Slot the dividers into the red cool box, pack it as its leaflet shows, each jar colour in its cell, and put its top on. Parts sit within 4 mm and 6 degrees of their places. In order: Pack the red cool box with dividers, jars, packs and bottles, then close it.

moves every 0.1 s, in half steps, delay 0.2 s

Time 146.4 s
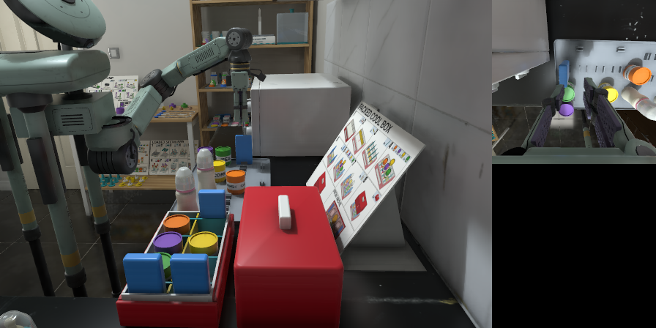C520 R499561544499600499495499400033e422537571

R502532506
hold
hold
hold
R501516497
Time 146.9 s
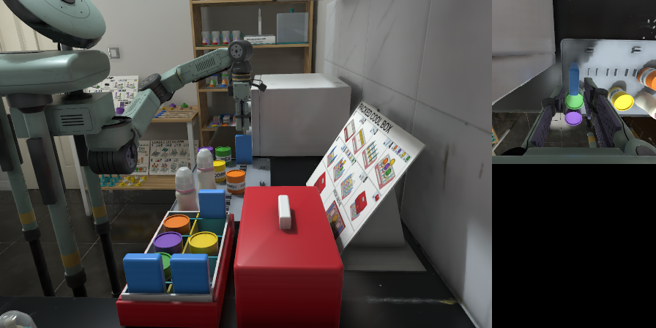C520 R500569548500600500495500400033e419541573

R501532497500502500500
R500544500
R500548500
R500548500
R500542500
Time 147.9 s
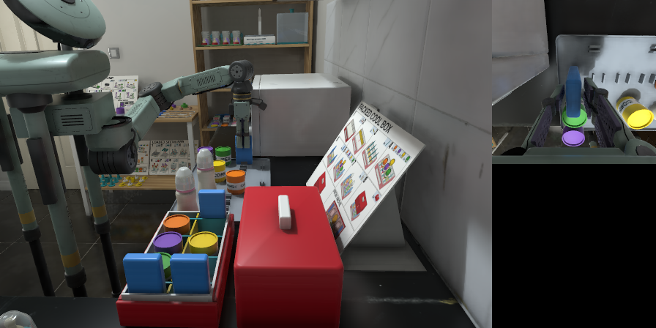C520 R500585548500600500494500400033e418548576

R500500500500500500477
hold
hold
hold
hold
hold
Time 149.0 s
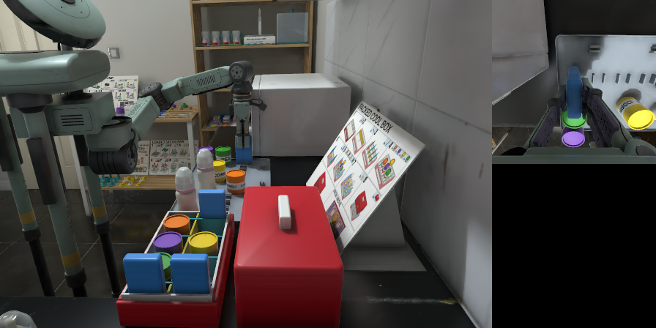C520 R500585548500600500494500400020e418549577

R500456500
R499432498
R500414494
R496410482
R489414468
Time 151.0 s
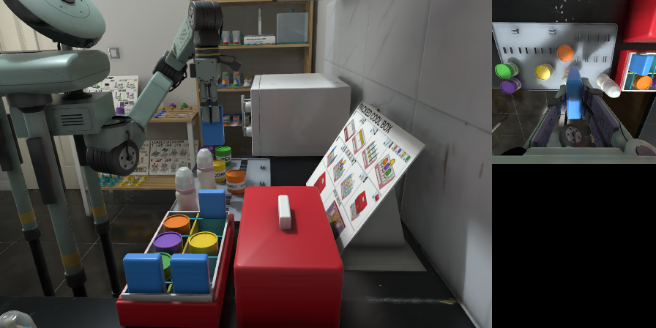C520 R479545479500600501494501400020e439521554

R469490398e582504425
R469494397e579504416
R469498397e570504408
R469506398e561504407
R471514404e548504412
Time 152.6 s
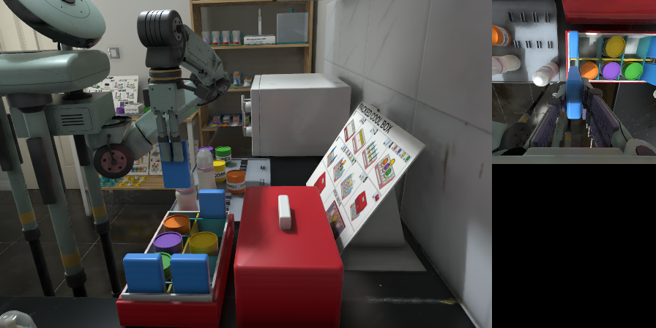C520 R463553429500600500494500400020e477527511

R500550500
R500556500
R500558500
R500556500e515530507
R500556500
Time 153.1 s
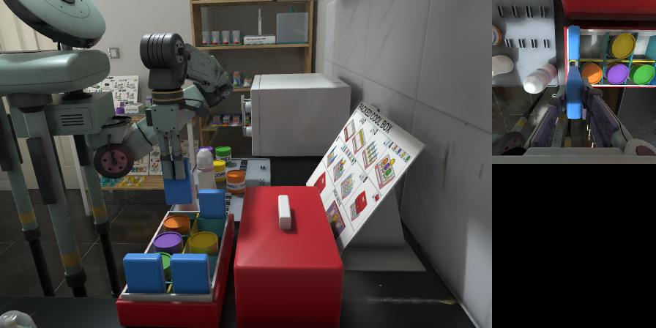C520 R463565428500600500494500400020e479530513

R500556500
R500546500
R500538500
R500528500
R501520502
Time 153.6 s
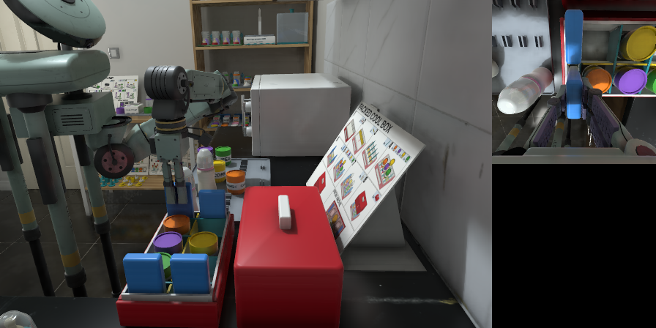C520 R463579428500600500494500400020e482537515

R501510502
R500502500
hold
hold
R500502500500500500510
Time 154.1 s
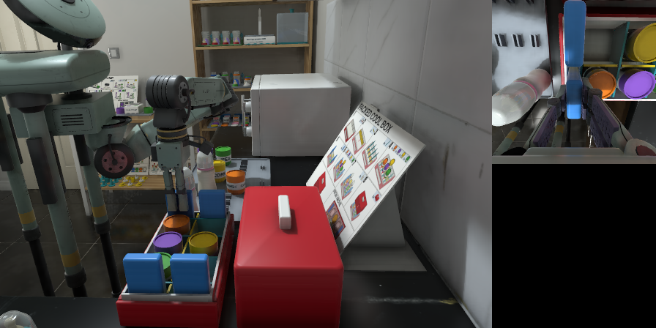C520 R463583429500600500494500400020e483539516

hold
hold
hold
hold
hold
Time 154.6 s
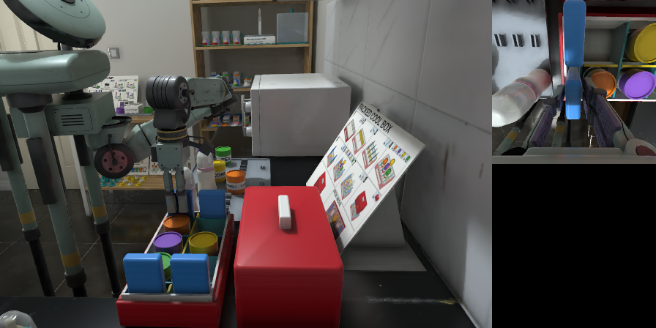C520 R463583429500600500494500400030e483539515

R500488500
R500468500
R501448502
R499430504e490478495
R502428518500502500500
R506440542
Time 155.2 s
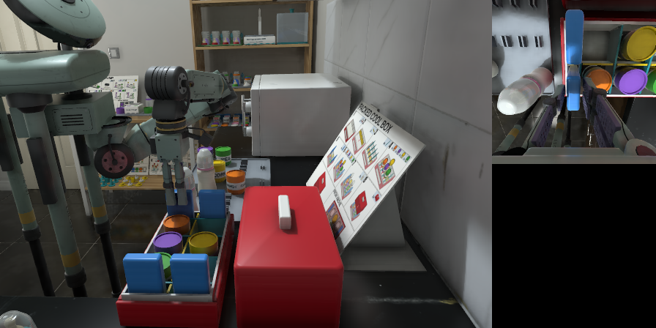C520 R463577429500600500494500400030e481536515

R511458570500502500503
R515472592500504500500
R516484602503504501508
R516494609503506501500e453518598
R516502609502506499507e434510605
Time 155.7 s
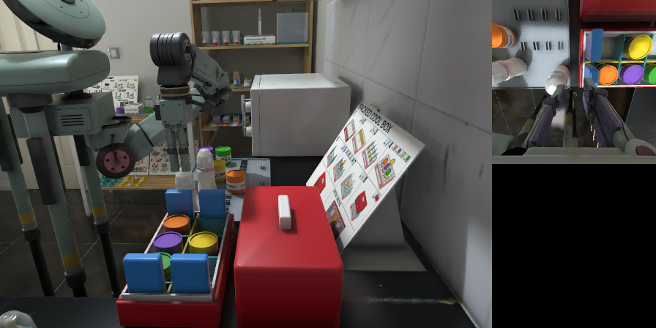C520 R465562443500600499492499400034e477536526

R514504609502506499500e419506604
R516506609503508501507e403500599
R517508611503508501500e389496591
R515508611502508499506e382496581
R515506607502508499500e383494565
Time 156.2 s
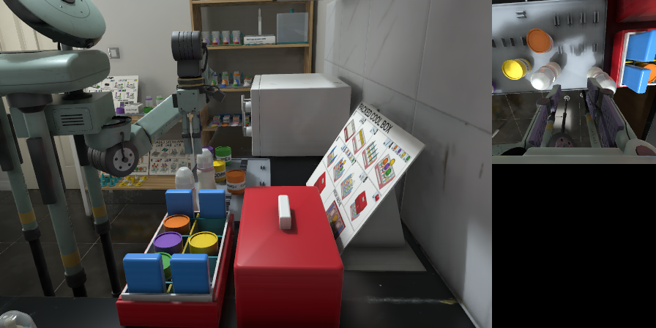C520 R470562472500600499486499401047e458539554

R516506609502508499507e394504553
R515508607501508502500e402506540
R517508611500508500507e395496527
R516506609502506499500e405496520
R516508609502506499506e415492510
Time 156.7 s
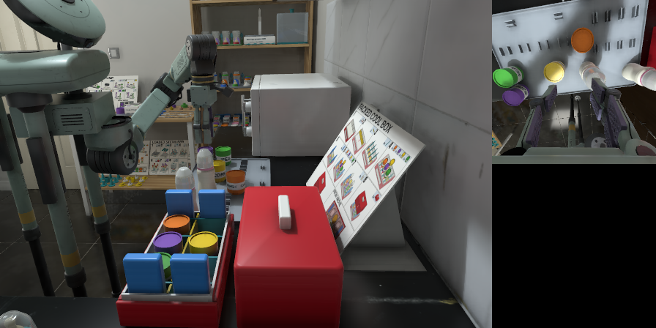C520 R474564502500600499479499402059e428540571

R518512608502506499500e429500508
R517518606502506499504e441504506
R517526604502506499500e451508504
R516538596e462516507
R513552576502502499500e465510503
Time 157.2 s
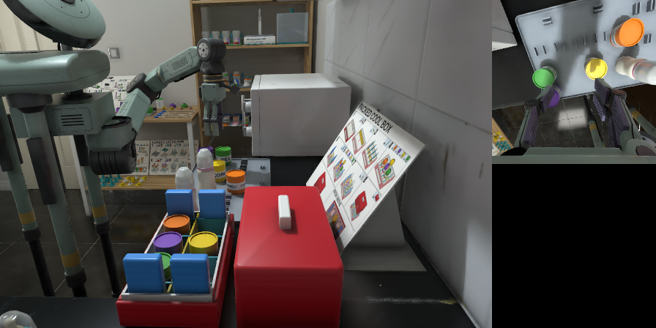C520 R478567531499600499473499404071e407540574

R509556552e471506501
R505548526
R502532506
R502514499
hold
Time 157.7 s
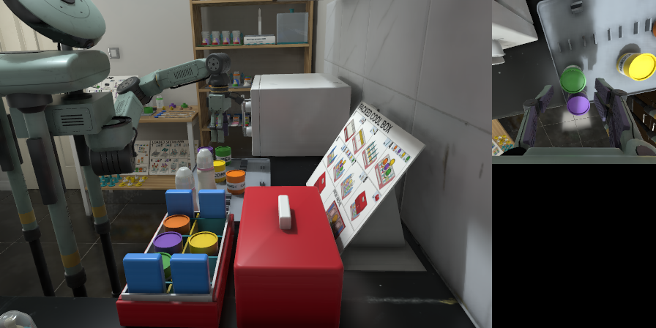C520 R481579549499600499471499404071e398544576

hold
hold
R500518500
R499534498
R499542498
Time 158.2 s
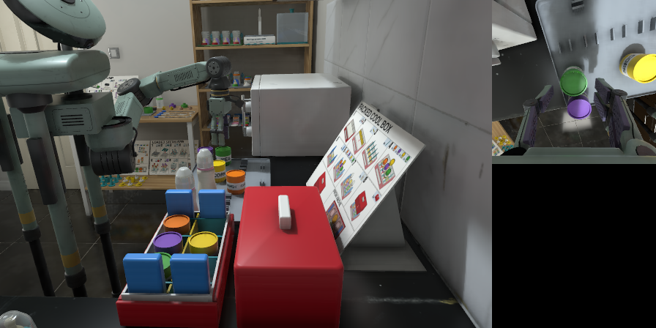C520 R481581549500600500471500404071e398544576

R500542500
R500534500
R500524500
R498514501
hold
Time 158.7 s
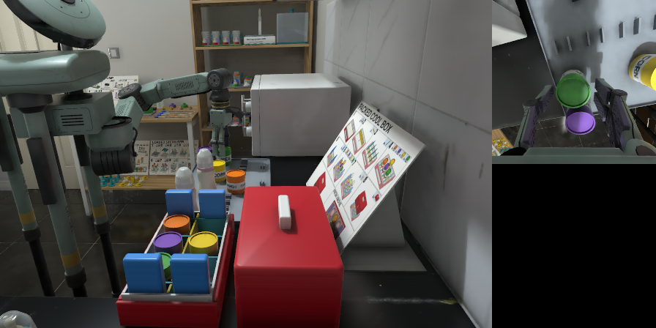C520 R481592549500600500471500404071e398549577

hold
R502498499500500500476
hold
R500500500
hold
hold
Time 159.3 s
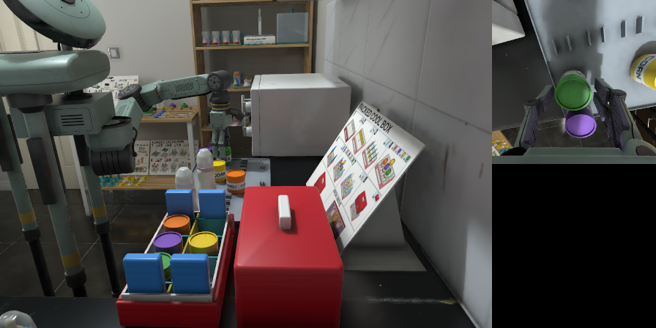C520 R481593549500600500471500404066e397550578

hold
hold
hold
hold
hold
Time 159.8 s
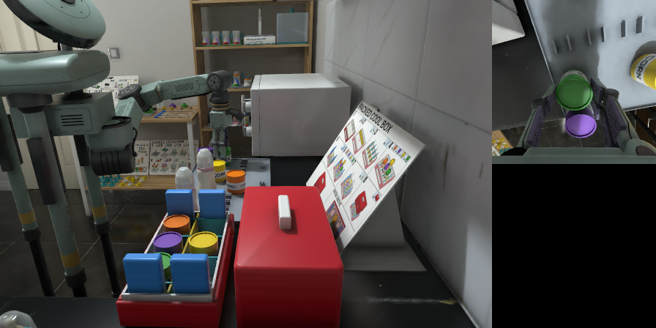C520 R481593549500600500471500404055e397550578

R500478500
R500454500
R499430498
R500416494
R498410482
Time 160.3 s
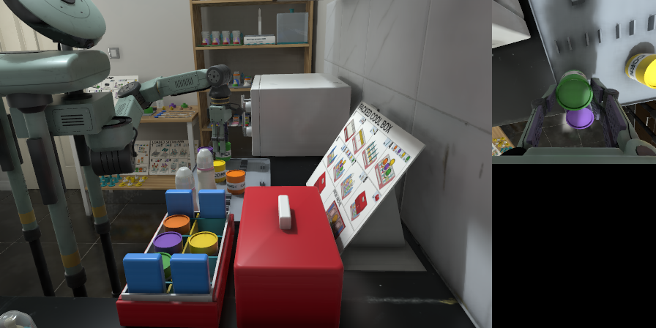C520 R481586549500600500471500404055e398547577

R497416465500502500500e521466487
R494424441500506500500e536482494
R492436420500510500500e549490496
R488450403500514500500e559490494
R486460391500516500500e564486489
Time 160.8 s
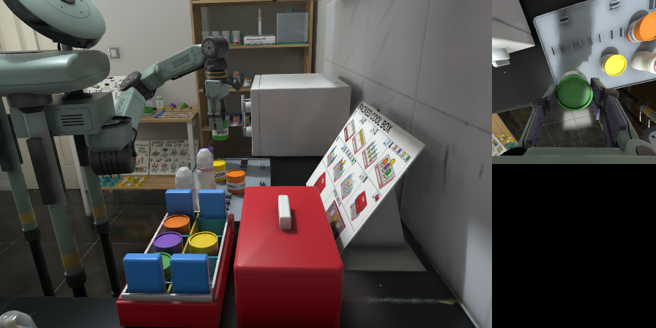C520 R480564538500600500468500405055e403538574

R485470376500520500500e569476480
R486480372499524503500
R486484372499526503500e572464465
R484486368498528501500e578466456
R486488365497530499500
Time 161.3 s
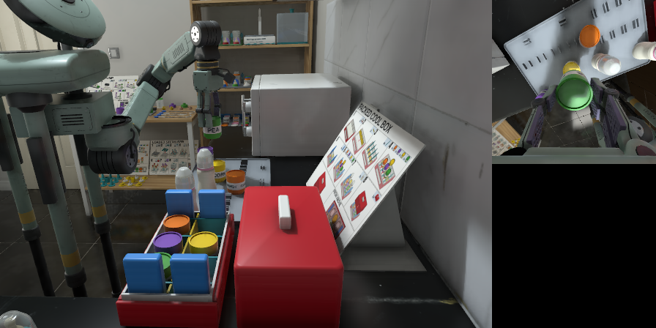C520 R476555507500600501451501413055e420532569

R487486369498532501500e587470440
R484486368498532501500e613486430
R486486367498532501500e625498415
R486486365498534501500e622502399
R484486366498534501500e595490389
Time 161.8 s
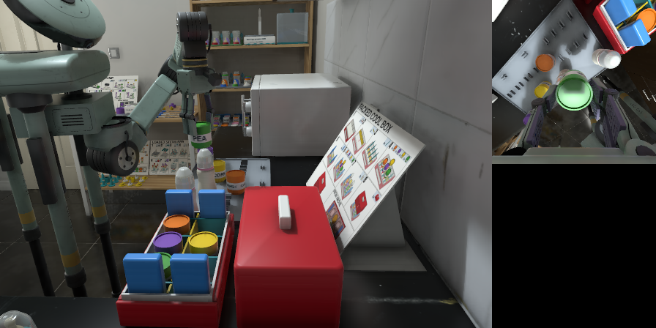C520 R472551472500600501428500430055e444524554

R484488368497532499500e576486383
R486486365497532499500e572494372
R487488369497530499500e563504364
R486488367497528499500e549508359
R485488364497528499500e535508355
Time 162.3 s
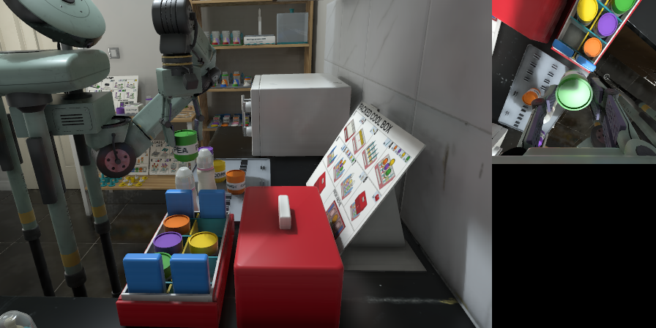C520 R467547436500600501411500455055e469521522

R484490368497526499500e518506361
R485496370498524501500e503506366
R487506376497520499500e491508376
R490520389497516499500e488510396
R492532410497512499500
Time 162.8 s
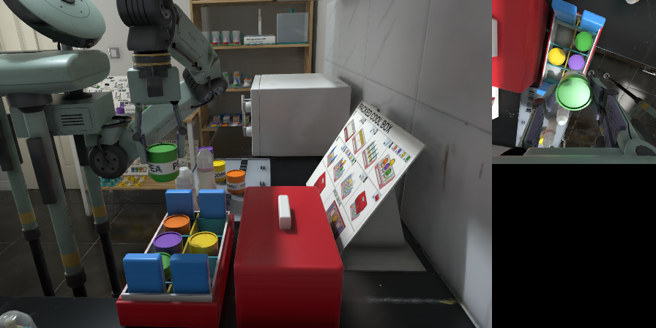C520 R463544401499600501403499478055e477523484

R496548432
R498560450497502499500
R501556472
R502544489
R502524499
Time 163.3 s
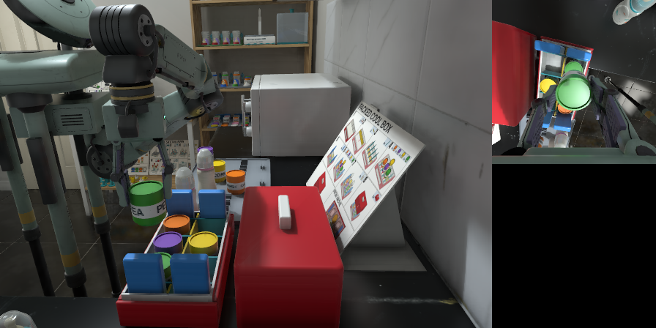C520 R461556381500600500401500485055e475527464

hold
R500500500
hold
R500502500
R502516499
R503534501
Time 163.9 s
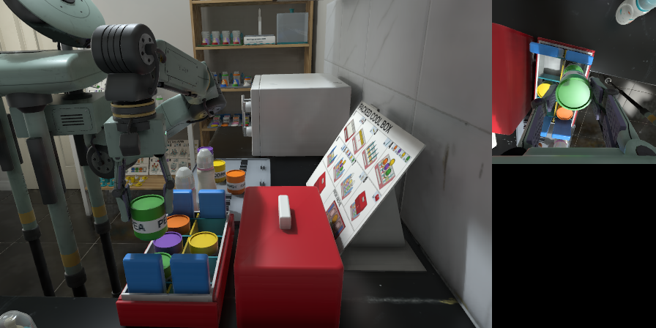C520 R461560380500600500401500485055e477530464

R503546501
R501550502
R500542500
R500532500
R500522500
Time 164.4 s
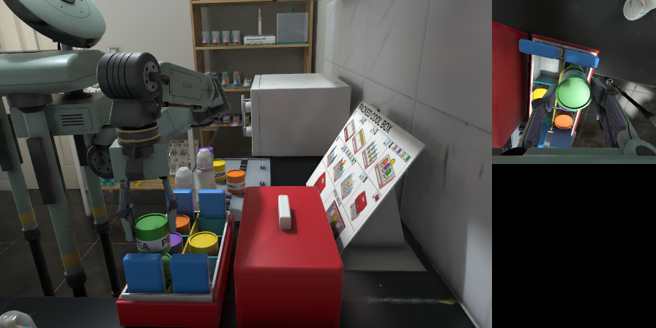C520 R461570380500600500401500485055e479533465

R500516500
R500508500
R500502500
hold
hold
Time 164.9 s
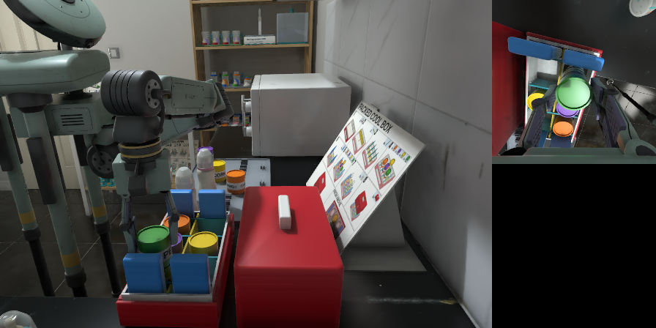C520 R461576380500600500401500485055e481536466

R500500500500500500512
hold
hold
hold
R498490501
R498470501
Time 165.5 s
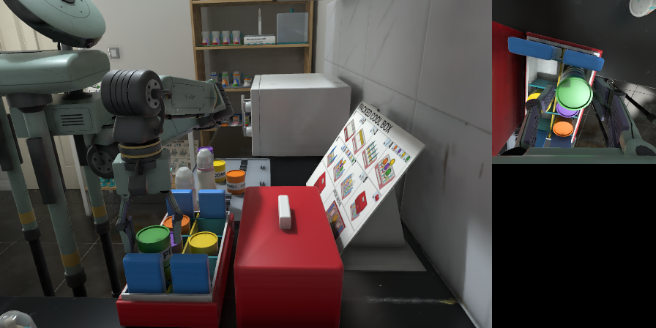C520 R461576380500600500401500485067e481536466

R500452506
R503440520
R507444544
R509454571
R512468591
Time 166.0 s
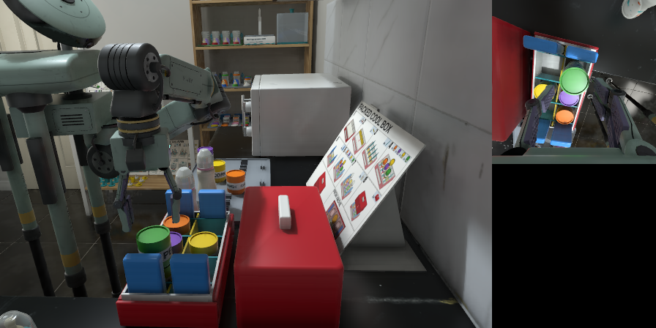C520 R461565383500600499401500485067e479532467

R514480603
R514490609e517512598
R514498609503502501500
R514502609503502501500
R514502609
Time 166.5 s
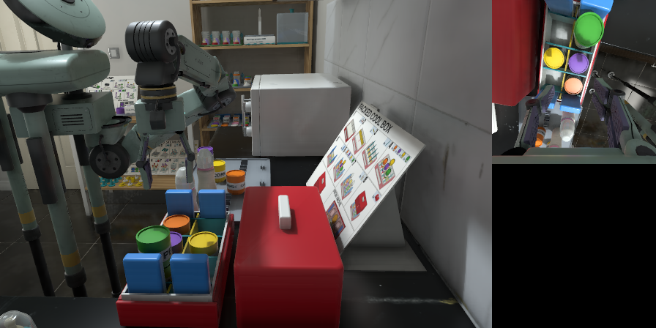C520 R465558409500600499401500485067e482530489

R514502609
R515504611
R515504611503502501500e471516607
R514504609e448498615
R512504610503500501503e436496615
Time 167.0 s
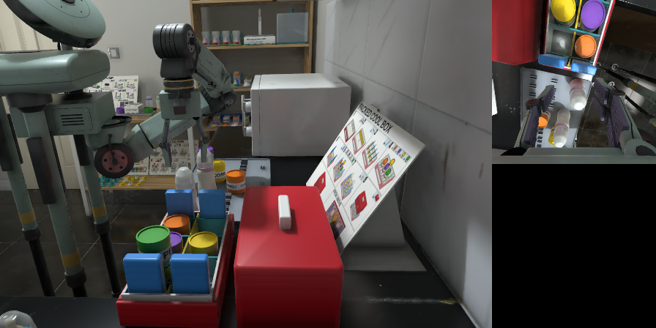C520 R468559439500600499401500486067e482537517

R514504609e429500609
R515504607e420502601
R514502609502502499500e405496598
R512504610e403500586
R514506609e399502577
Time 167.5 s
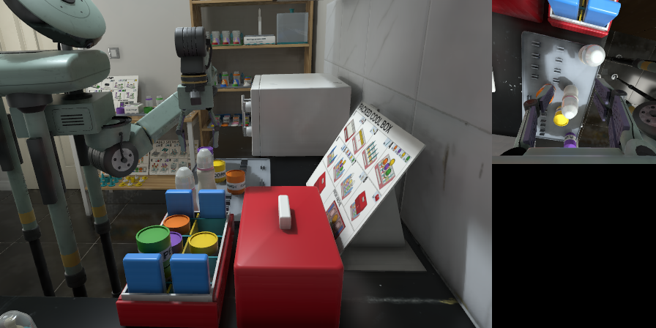C520 R472560468500600499401500487070e464538547

R515512607e394504568
R514518603e398506554
R512528597e397502544
R511540589e410508535
R510554573e429516528
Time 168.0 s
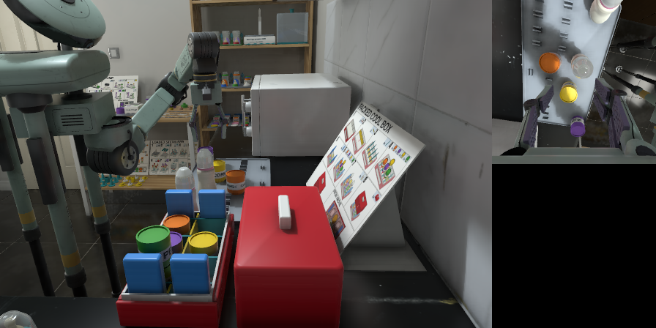C520 R476563497500600499401500487070e436539567

R506566549500502500500e443516519
R503564528e461518515
R501550515
R501530504
R500514500
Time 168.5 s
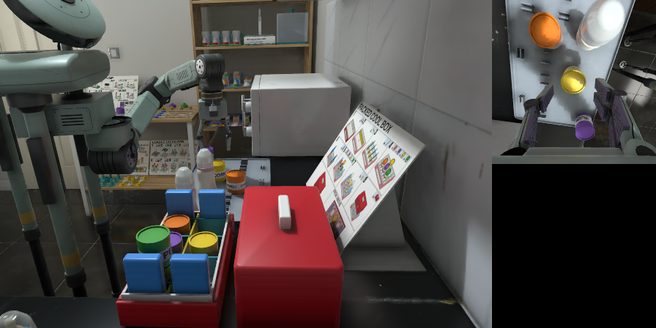C520 R477578512500600499401500488070e418543575

hold
hold
hold
R500516500
R500532500
R500542500
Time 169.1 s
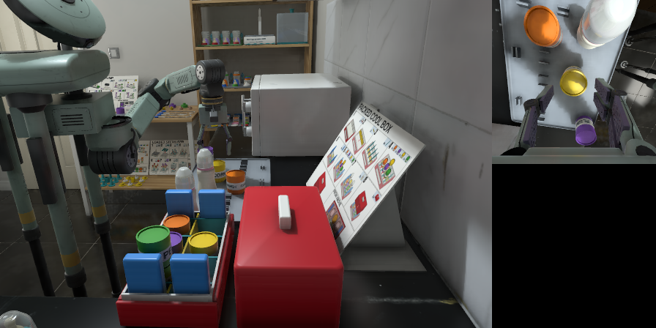C520 R477581512500600500401500488070e418545575

R499544498
R499534498
R500524500
hold
R500504500
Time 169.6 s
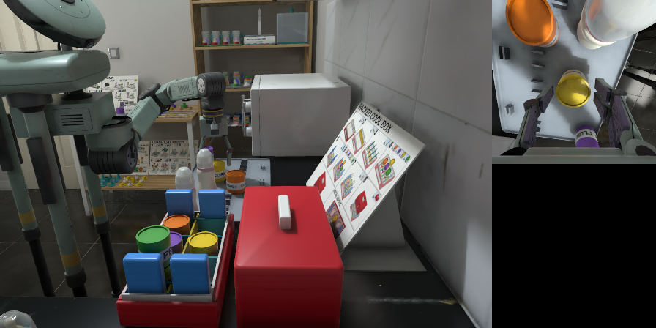C520 R477591512500600500401500488070e418550577

hold
R500500500500500500476
hold
hold
hold
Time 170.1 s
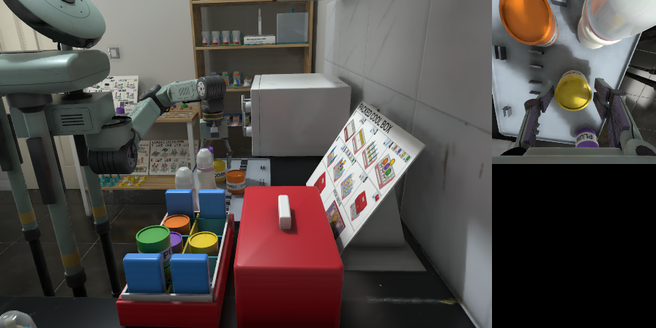C520 R477593512500600500401500488066e418551577

hold
hold
hold
hold
hold
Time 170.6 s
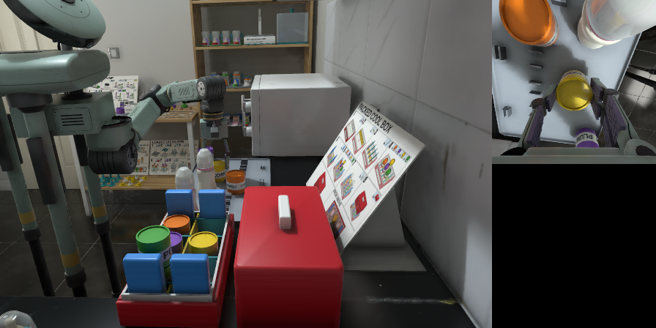C520 R477593512500600500401500488055e418551577

hold
R500480500
R500456500
R500428500
R500408500
R501400496
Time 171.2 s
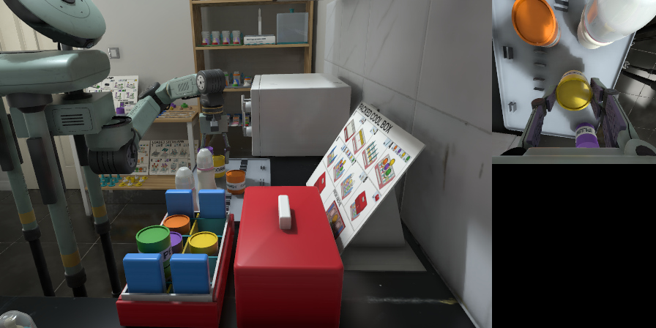C520 R477587512500600500401500488055e418549577

R499408490
R500416477
R501428460e520442466
R503440435e545454464
R502452415e567466460
